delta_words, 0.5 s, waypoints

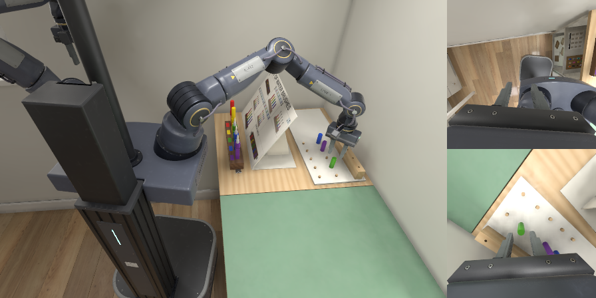R 436 716 767, 0 100 0, -77 0 64, 35. L -516 383 913, 0 100 0, 99 0 -15, 40. Base. Camera 806, -1 67 74, 100 2 0

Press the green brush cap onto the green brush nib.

R down 40 near 2 tipaway 0 B500500500
